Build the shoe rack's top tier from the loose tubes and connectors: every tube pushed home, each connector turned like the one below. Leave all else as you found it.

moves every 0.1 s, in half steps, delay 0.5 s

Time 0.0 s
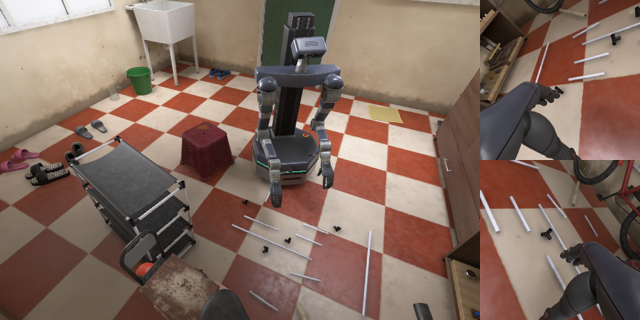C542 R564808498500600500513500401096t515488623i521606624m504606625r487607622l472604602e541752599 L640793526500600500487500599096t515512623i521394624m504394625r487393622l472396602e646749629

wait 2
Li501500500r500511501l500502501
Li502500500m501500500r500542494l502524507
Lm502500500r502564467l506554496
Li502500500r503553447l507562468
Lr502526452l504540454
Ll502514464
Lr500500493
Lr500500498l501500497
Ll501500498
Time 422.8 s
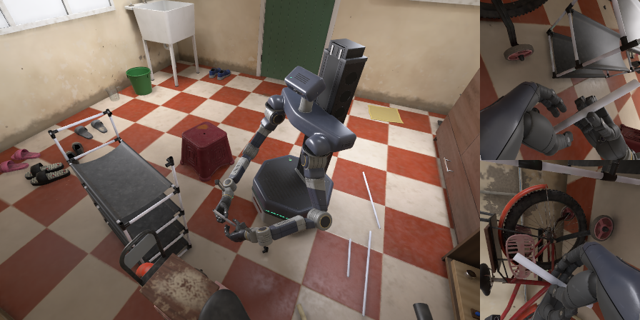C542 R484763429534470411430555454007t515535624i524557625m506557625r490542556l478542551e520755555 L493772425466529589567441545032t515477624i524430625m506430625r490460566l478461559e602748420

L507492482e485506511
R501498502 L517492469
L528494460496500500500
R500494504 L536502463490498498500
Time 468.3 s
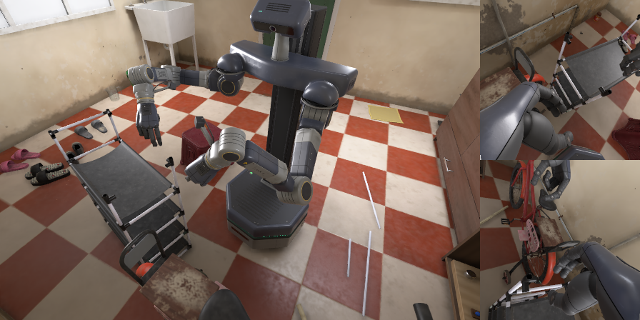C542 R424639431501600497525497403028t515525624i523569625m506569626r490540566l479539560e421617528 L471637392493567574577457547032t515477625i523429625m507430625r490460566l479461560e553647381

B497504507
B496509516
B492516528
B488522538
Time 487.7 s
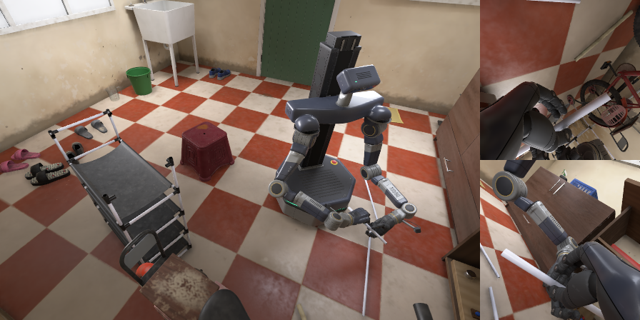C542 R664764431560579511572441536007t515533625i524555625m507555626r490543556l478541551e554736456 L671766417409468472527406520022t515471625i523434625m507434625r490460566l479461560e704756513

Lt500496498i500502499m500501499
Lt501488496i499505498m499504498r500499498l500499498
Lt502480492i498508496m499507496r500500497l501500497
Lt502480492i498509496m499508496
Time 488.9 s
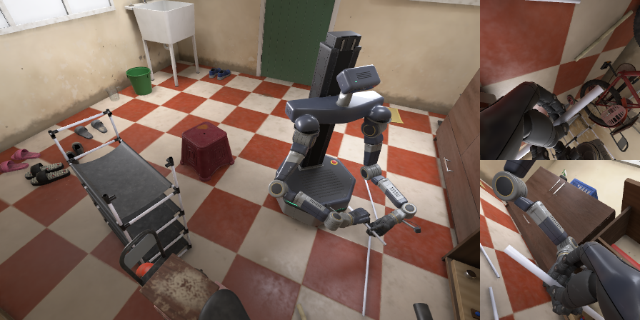C542 R664764431560579511572441536006t515534625i524555625m506555626r490543556l478541551e554736456 L671766417409468472527406520001t515460623i522444624m505443624r490460561l479461555e704756513

Rt500500502m500500501r500498509 Lt502490496i499506498m500503499r499499502l500499502
R498502501497498499500t500495500i500507500m500508500r500500502l500500502 Lr500500497l501500498
R491510504487492495500t500486500i501516500m500514500r500500501l500500501 Lt501490496i499506498r500500497l501499498
R483520505478486490500t500483500i500517501m500518500 Lr500500497l501499498
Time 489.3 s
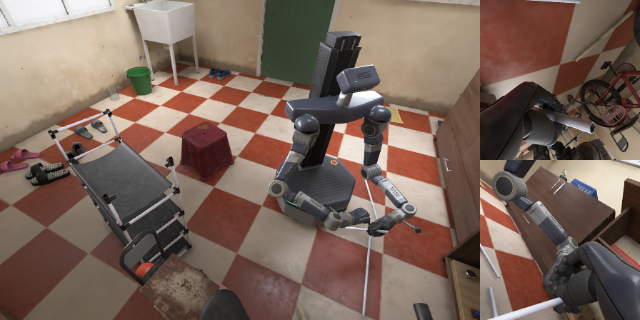C542 R664764431560579511572441536000t515542622i523551624m506551624r490543556l478541551e554736456 L671766417409468472527406520000t516453620i522446624m505448621r490460559l479461553e704756513

R478524505474482489500i500514500m500514500 Lt501493497r500500497l500500498
R478526505474482489500 Lt501494498m500503499r500499497l500500498
R479526507473482488500 Li499505498l500500498
R481526506473482488500e501504506 Lt501495498r500499498l500499498
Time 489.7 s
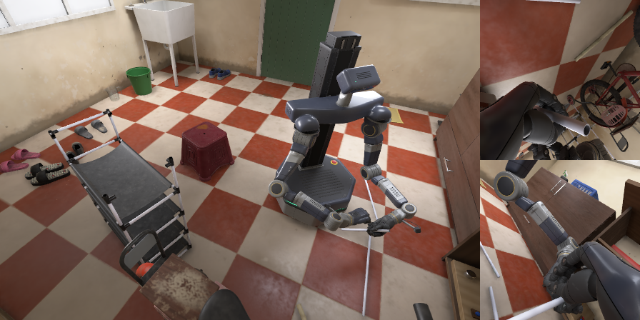C542 R664765431560579511571441539001t515538625i524554625m506554625r490540565l479539559e554736456 L671766417409468472527406520000t516453621i523445624m506447623r490460561l479460556e704756513

R481524506474482489500m500501500 Lm500502499r499499498
R480524504474482489500 Lt501496499i500504499
R480524504474480489500 Lm500502500r499499499l500499499
R483526505474482489500 Lr500499499
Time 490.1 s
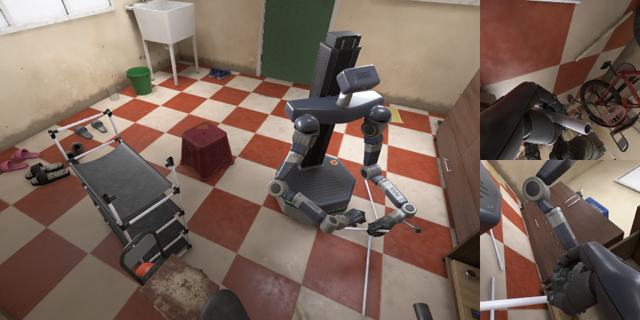C542 R660770432566575504559444558032t515523625i524570626m506570625r490540566l479539560e554739460 L671766417409468472527406520000t516453621i523445624m506447623r490459558l479460553e704756513

R489526505476484491500 Lt500496499
R494526502482488493500 Lt500498499i499503499m500501499r500499500
R512524502 Lt500501500i499502500m501500500
R522522501 Lt500502501i500501500r500500501l500501501
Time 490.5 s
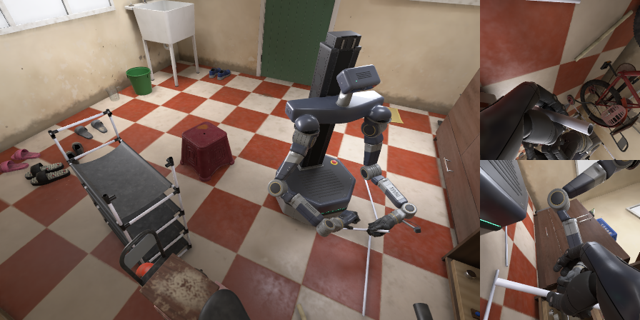C542 R656775433572569499547452574034t515523625i524571626m506571625r490540566l479539560e554740462 L671766417409468472527406520000t516454621i523445624m506447623r490458556l478459552e704756513

R517514499 Lt500503501m500499501r500501502l501501502
Lr500501503l501501503
Lr500501504l501501503
Lt500502500i500499500r500501504l500501503
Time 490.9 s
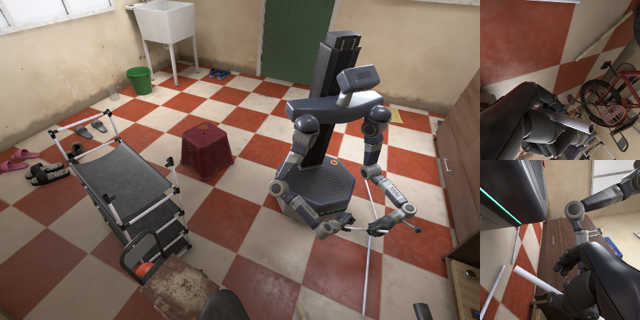C542 R654781433578563496534463586034t515523625i524571626m506571625r490540566l479539560e555742463 L671766417409468472527406520000t516454622i523445625m506447624r490457556l478458551e704756513

Lt500502501
Lr500500503l500500502
R506510499494502492500e504506505 Lt500499500i500501500
R517526499487506480500e515520520 Lr500500501
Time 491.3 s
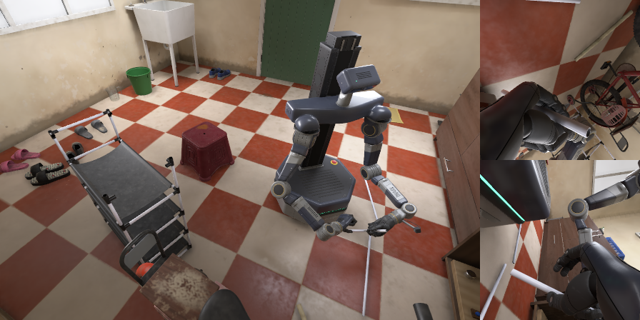C542 R657784433577563497534463586034t515523625i524571626m506571625r490540566l479539560e558742462 L671766417409468472527406520000t516457623i524446625m506446625r490458558l478459553e704756513

R524532501487506475500e523526523 Li500501500
R526526500490504482500 Lt500501500
R525520498493504490500 Li500499500m500501500r500500501
R523514497
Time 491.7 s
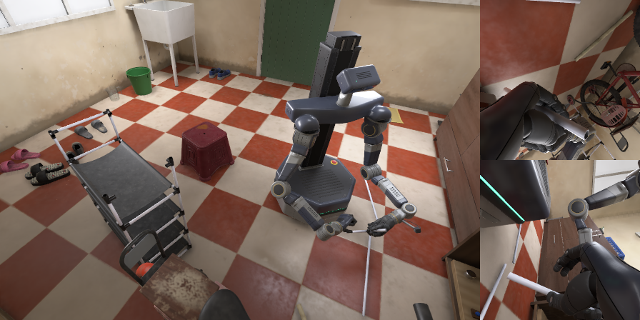C542 R657784433578563496534463587034t515523625i524571626m506571625r490540566l479539560e558742462 L671766417409468472527406520000t515460624i524445625m506444625r490459561l478460556e704756513

R516508497500500500500 Lr499500502l501501501
hold
Lt500499500
Li500501500m500502499r500499500
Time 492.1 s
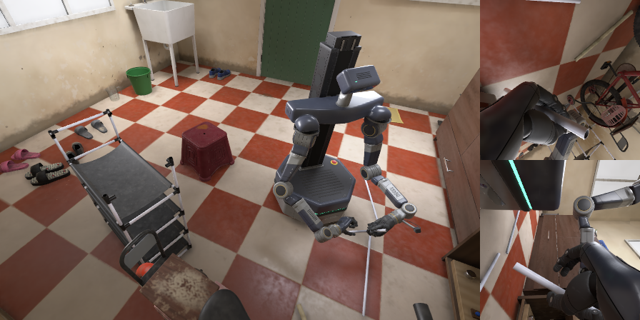C542 R662790432586550489532465588034t515523625i524571626m506571625r490540566l479539560e562747465 L671766417409468472527406520000t515459624i524446625m506444625r490460562l478460557e704756513

R500500500 Ll500499499
hold
hold
R498500496496498500500 Li500499500
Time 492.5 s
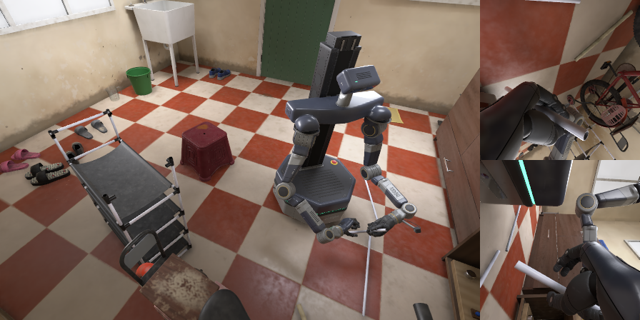C542 R665791432586549488532465588034t515523625i524571626m506571625r490540566l479539560e566747464 L671766417409468472527406520000t515459624i524445625m506444626r490460563l479461557e704756513

R498502494493498499500 Lt500501500m500501500r500500501l500501501
R498500496495498498500
hold
Lr500500501
R500500500 Lt500499500
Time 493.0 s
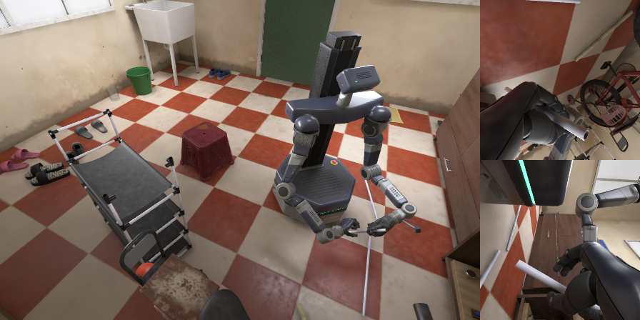C542 R665792432586549488532465588034t515523625i524571626m506571625r490540566l479539560e566747464 L671766417409468472527406520000t515459624i524446625m507444625r490459562l479460557e704756513

Lt500498500i500501500m499502499
Rt500506500i500494500m500495500 Lr500499499l501499499
hold
Rt500506500i500494500m500495500
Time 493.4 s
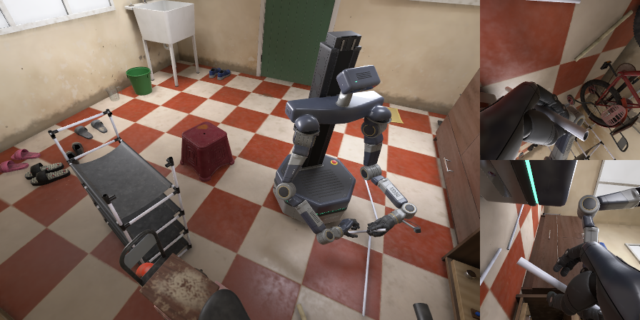C542 R665792431587548488530468590034t515523625i524571626m506571625r490540566l479539560e566747463 L671766417409468472527406520000t515460624i524445625m507444625r490460563l478461557e704756513

Rt500506500i500494500m500495500 Lt500501500i500499500m500501500
Ri500494500m500495500 Lr499500501
Rt499505500i500494500m500495500 Ll500501501
Rt499505500i500494500m500495500 Lt500501500r499500502
Rt500505500i500495500m500495500
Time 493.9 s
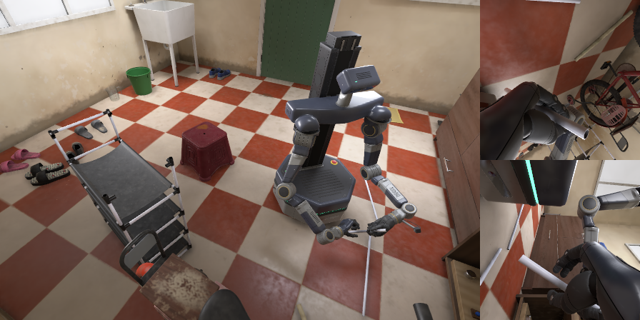C542 R665792431587548488530468590026t515526625i524567626m506568625r490540566l479539560e566747463 L671766417409468472527406520000t515458624i524446625m506444625r491459562l479460557e704756513

Rt500501499i500498499m500495500 Lm500501500l500500501
Rt501509497i499495498m500497499l500500499 Lt500502501r500500502l500500502
Rt502521492i498490496m499494496r500500497l500500497 Lr500500503
Rt503527490i497488496m499492495l501500497 Lr500500503
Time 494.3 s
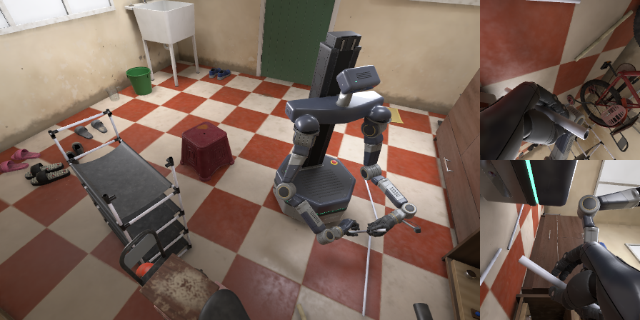C542 R665792431587548488530468590015t516532625i524561626m506563625r490540566l479539560e566747463 L671766417409468472527406520000t515459624i524445625m506444625r490459562l479460557e704756513

Rt502525490r500500497 Lt500501500r500500503
Ri497487495m500491496r500500497l501501497
Rt502521491 Lt500507500i500493501m499496500r500499502
Rt502521492i498488495m500492496r500500497 Lt500515500i500485501m499485499r499499502
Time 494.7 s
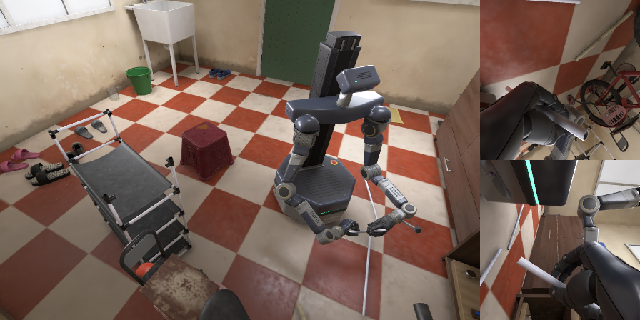C542 R665792431587548488530468590010t515533625i524558625m506558626r490540566l478539560e566747463 L671766417409468472527406520001t515460624i524445625m507443626r490460564l479461558e704756513

Rt502520492r500501497l500500498 Lt500522500i500479500m499475498
Rl500500498 Lt500520500i500480500m498476498r499499501
Rm499493497r500501497l500500498 Lm500486500r500499500
Lm501497501
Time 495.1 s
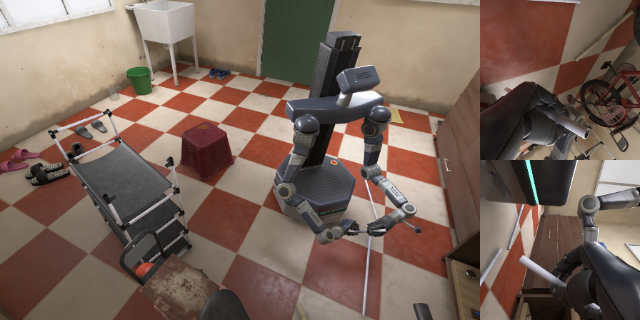C542 R665792431587548488530468590007t515536624i524558626m506558625r490540563l479540557e566747463 L671766417409468472527406520003t515462625i524445625m507443626r491461566l479461560e704756513

Rr500501498l500501498 Lm501502501
Lr500500499
hold
Rr500501499l500501499 Lr500500499
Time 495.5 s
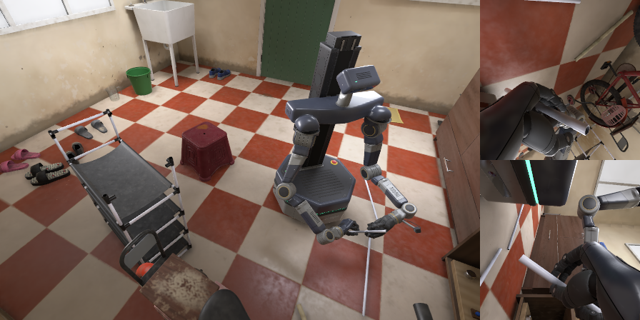C542 R665792431587548488530468590007t515536624i524558625m507558624r490541559l479540554e566747463 L671766417409468472527406520043t515481625i524425625m506421624r490460568l479461560e704756513

Lr500500499
hold
hold
R494494502503500503500
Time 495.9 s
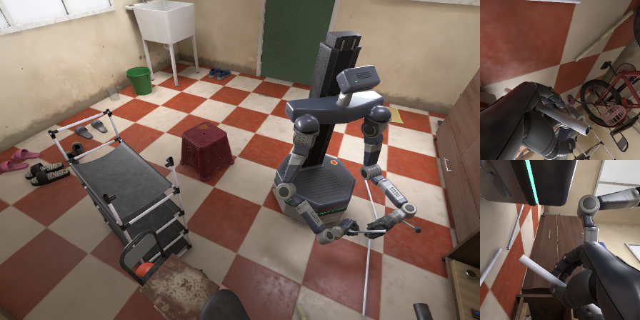C542 R665792431587548488530468590007t515536624i524558625m506558625r490541557l478541551e566747463 L671766417409468472527406520054t515487625i524419626m506418625r490459567l479461560e704756513

R491488504508502503500
R489484505511502504500
R490482507513504505500
R492476506518506506500
R494474507523506508500
R495472509525508507500
